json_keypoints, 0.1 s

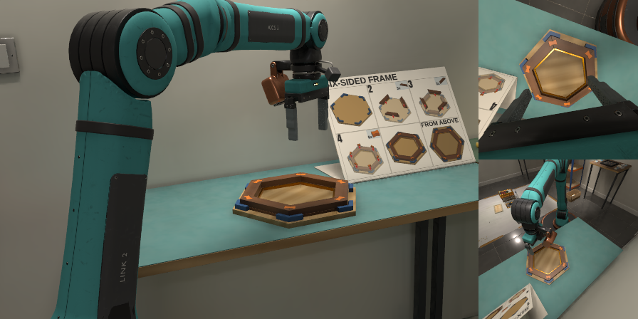R 613 -452 187, 0 0 -100, -68 73 0, 110. Camera -580 -197 455, 96 -7 -26, -9 -99 -6
{"arm": {"points": [613.4, -451.4, 306.9, 657.3, -499.5, 187.0, 568.7, -404.4, 186.8]}}

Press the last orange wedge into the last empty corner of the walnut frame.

{"arm": {"points": [638.8, -427.9, 322.3, 683.0, -475.5, 202.3, 594.4, -380.4, 202.3]}}
